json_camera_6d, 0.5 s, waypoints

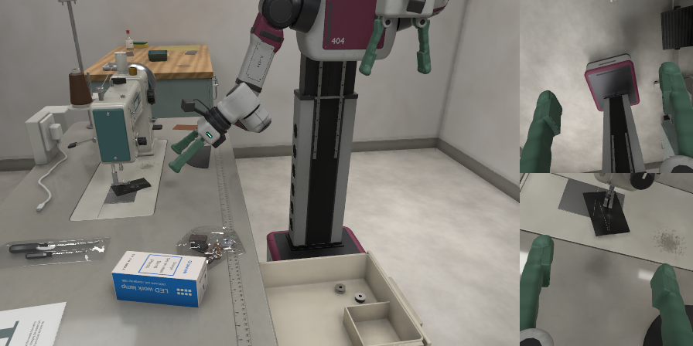R -202 -40 950, -76 63 17, -15 -42 89, 100. L 250 -195 719, 0 90 43, -99 6 -14, 100. Camera 1202, 0 -90 -43
{"right": {"position": [-0.202, -0.040, 0.950], "rotation": [-0.634, -0.653, -0.415, -0.152, -0.421, 0.894], "gripper": 0.100}, "left": {"position": [0.250, -0.195, 0.719], "rotation": [0.148, 0.423, -0.894, -0.989, 0.060, -0.135], "gripper": 0.100}}

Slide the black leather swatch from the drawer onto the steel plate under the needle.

{"done": true}
